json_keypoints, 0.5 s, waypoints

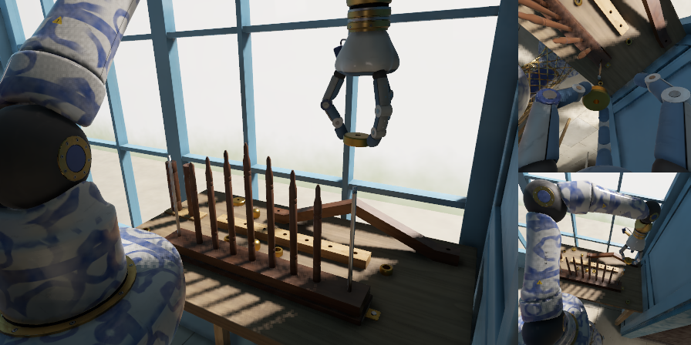R 436 -245 337, 1 0 -100, 26 -97 1, 63, tips 0 -30 147, 48 28 147, -28 15 149. Base. Camera -115 -400 473, 79 51 -34, 53 -85 -4
{"arm": {"points": [434.2, -244.3, 457.3, 424.7, -204.9, 337.0, 446.3, -284.9, 337.6], "thumb": [0.0, -30.5, 146.5], "index": [48.3, 27.7, 146.6], "middle": [-28.5, 14.9, 148.6]}, "base": [0.0, 0.0, 0.000]}

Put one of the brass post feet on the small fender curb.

{"arm": {"points": [432.0, -242.5, 393.4, 427.0, -211.8, 272.8, 444.4, -276.1, 274.1], "thumb": [0.0, -17.1, 142.2], "index": [48.4, 27.6, 146.3], "middle": [-14.5, -3.6, 141.1]}}
